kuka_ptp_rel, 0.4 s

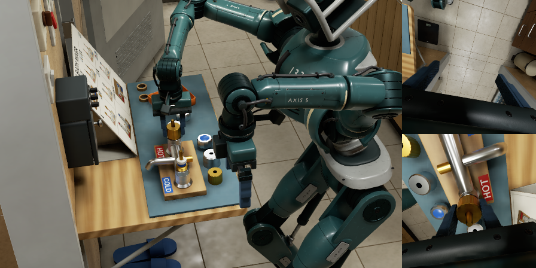R joints 104 37 -109 109 97 -77 164, 424 -135 103, 0 0 -100, 100 -7 0, 42. L joints -2 135 7 82 134 -99 -1, 371 467 395, 0 0 -100, 0 100 0, 110. Torso joints 348. Base. Camera 601 1456 1263, -13 -80 -59, -98 19 -4

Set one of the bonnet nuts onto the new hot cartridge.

R: PTP_REL {A1 -0.02, A2 0.08, A3 0.03, A4 0.04, A5 0.01, A6 0.04, A7 0.19}
R: GRIP(52.6)
